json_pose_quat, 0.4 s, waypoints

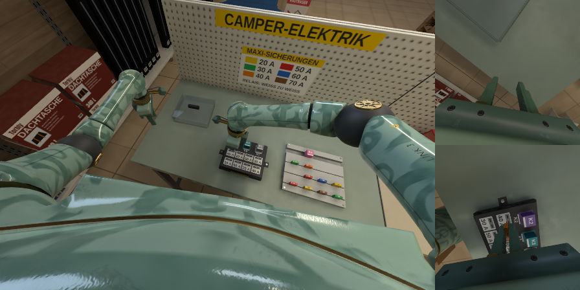R 405 -2 85, -1 1 -100, 99 -13 -1, 8. L 482 384 96, 0 0 -100, -93 -37 0, 40. Base. Camera 82 12 685, 47 8 -88, 17 -99 0
{"right": {"position": [0.405, -0.002, 0.085], "rotation": [0.006, -0.753, -0.658, -0.001], "gripper": 0.008}, "left": {"position": [0.482, 0.384, 0.096], "rotation": [0.000, 0.827, -0.562, 0.000], "gripper": 0.040}, "base": [0.000, 0.000, 0.000]}

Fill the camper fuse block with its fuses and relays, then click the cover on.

{"right": {"position": [0.406, 0.004, 0.065], "rotation": [0.005, -0.753, -0.658, -0.004], "gripper": 0.000}}
